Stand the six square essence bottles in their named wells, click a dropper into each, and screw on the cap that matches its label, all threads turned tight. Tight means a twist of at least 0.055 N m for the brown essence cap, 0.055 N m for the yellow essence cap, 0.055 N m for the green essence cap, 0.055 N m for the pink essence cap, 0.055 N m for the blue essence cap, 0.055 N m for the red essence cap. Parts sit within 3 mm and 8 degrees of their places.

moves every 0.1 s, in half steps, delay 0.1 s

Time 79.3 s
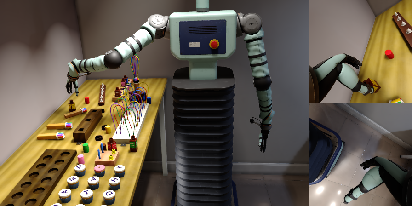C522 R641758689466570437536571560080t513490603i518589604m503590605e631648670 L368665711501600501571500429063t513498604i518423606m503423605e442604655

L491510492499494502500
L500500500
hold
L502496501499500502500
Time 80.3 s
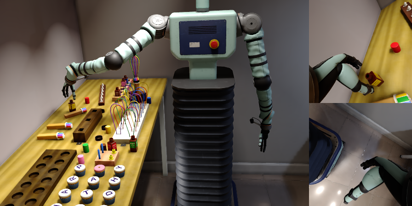C522 R641758689466570437536571560080t513490603i518589604m503590605e631648670 L366668708500600500574500432063t513498604i518423606m503423605e442604655

hold
hold
L502520504t500497500i500501500m500503500
L502542504500498500500t500491500i500507500m500508500
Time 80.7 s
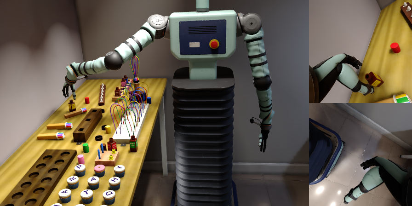C522 R641758689466570437536571560080t513490603i518589604m503590605e631648670 L366670709500600500574500432062t513498604i518423606m503423605e442606656

L502546504t500488500i500510500m500512500
L502540504t500488500i500510500m500512500
L502524501t500489500i500510500m500512500
L502510501t500490500i500512500
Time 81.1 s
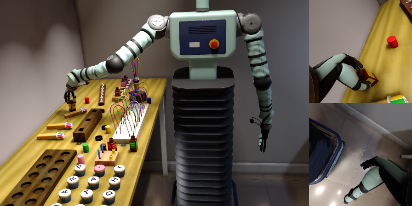C522 R641758689466570437536571560080t513490603i518589604m503590605e631648670 L366679709500600500574500433036t513485605i518435606m503438605e443611660

Lt500495500i500506500m500505500
Lt500497500i500506500m500504500
Lt500496499i500505499m500503499
L503492502t501489497i499509497m500504498
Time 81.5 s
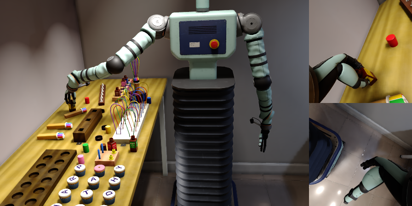C522 R641758689466570437536571560080t513490603i518589604m503590605e631648670 L366679709500600500574500433026t513481605i518442606m503442606e443611660

L503478502t501483495i499511497m500505498
L502464504500502500500
L507454522499508497500t501482495i500511497m501506498
L513450545500514493500m501507498
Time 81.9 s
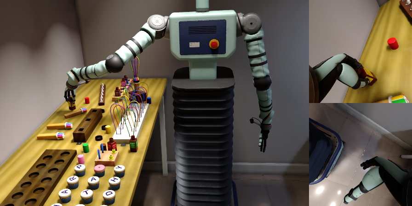C522 R641758689466570437536571560080t513490603i518589604m503590605e631648670 L367675710500600500573500432024t513480604i517443606m503442605e443609659

L524454569501522491500
L537464589501530491500
L549474597500532493500
L556480592500532493500
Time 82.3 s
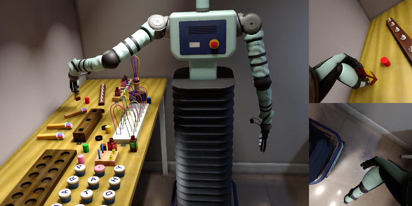C522 R641758689466570437536571560080t513490603i518589604m503590605e631648670 L374666729507600499557495418024t513480604i518443605m504443605e437604663

L564484588501532491500
L572488583498530492500
L579492576498530492500
L583494570498532492500
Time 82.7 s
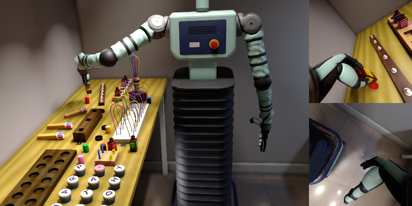C522 R641758689466570437536571560080t513490603i518589604m503590605e631648670 L388664745512599496538492408024t513480604i518443605m504443605e434604668

L590496564498532492500
L594498557497532491500e495508526
L598502548497532491500e499512523
L601504540496530492500
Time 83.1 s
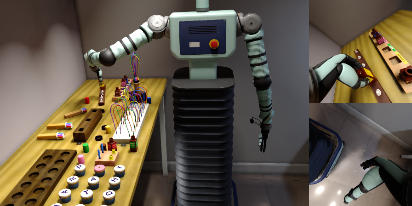C522 R641758689466570437536572560080t513490603i518589604m503590605e631648670 L410664759516598490511488401024t513480604i518443605m504443605e432605675

L597508531496530492500
L587512521496530492500
L564516511496524492500
L542516506497516493500
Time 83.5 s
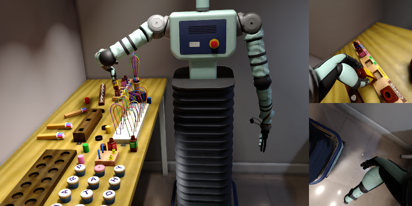C522 R641758689466570437536572560080t513490603i518589604m503590605e631648671 L428668764518597482489484402024t513480604i518443605m504443605e432607680

L521508502498508496500
hold
hold
Lt503483495
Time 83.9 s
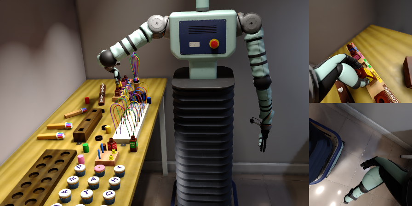C522 R641758689466570437536572560080t513490603i518589604m503590605e631648671 L431669764519596481485483403024t513480604i518443605m504443605e432608681

hold
L502498501
L501498498
L501498498
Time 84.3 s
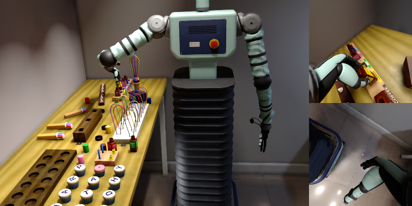C522 R641758689466570437536572560080t513490603i518589604m503590605e631648671 L431669764519596481485483403024t514480604i518443605m504443605e432608681

hold
hold
L501504506498504499500
L501512510497508501500
L501512510499506502500
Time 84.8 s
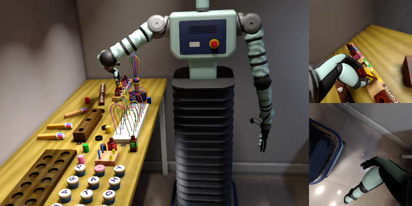C522 R641758689466570437536571560080t513490603i518589604m503590605e631648671 L431670764519596480484483403024t514480604i518443605m504443605e432608682

L499508509t500483495
L498506506
L499504504502500504500
L503506499511500509500
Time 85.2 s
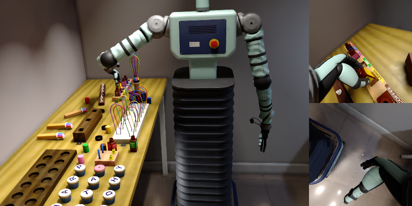C522 R641758689466570437536572560080t513490603i518589604m503590605e632648671 L430673766518596479482482403024t513480604i518443605m504443605e432610684

L507506493518500517500
L512508489522500522500
L513510487521500519500
L511512491517500514500
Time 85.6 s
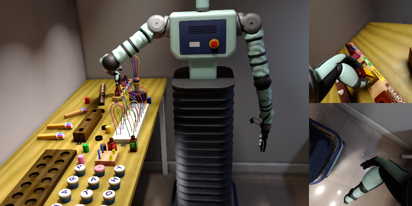C522 R641758689466570437536571560080t513490603i518589604m503590605e632648671 L431675765507599490483491402024t513480604i518443605m504443605e436613678

L509512494511500509500
hold
hold
hold
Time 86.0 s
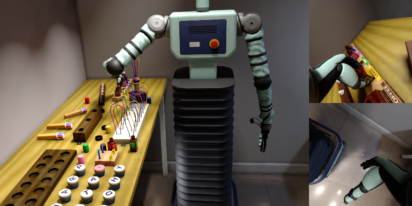C522 R641758689466570437536572560080t513490603i518589604m503590605e631648671 L432678763500600499483499401024t513480604i518443605m504443605e441617672

hold
Lt501487497i499508498m500505498
Lt500495499i500503499m500502499
Lt500501500i500499500m500499500
L502494501t500501500i500499500m500499500
L502484501t500501500i500498500m500498500e499498497
